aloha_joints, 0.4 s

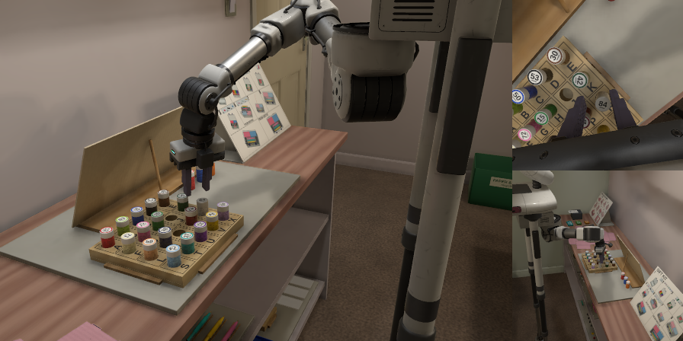R joints 67 109 -105 137 -99 70 -72, 603 -43 100, 15 -12 -98, -61 -79 0, 36. Torso joints 674. Base. Camera 188 767 525, 29 -87 -39, -95 -31 -1
[1.177, 1.899, -1.828, 2.385, -1.721, 1.217, -1.255, 0.33, 0.674, 0.000, 0.000, 0.000]

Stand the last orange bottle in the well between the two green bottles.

[1.373, 1.904, -1.873, 2.244, -1.733, 1.102, -1.691, 0.33, 0.674, 0.000, 0.000, 0.000]
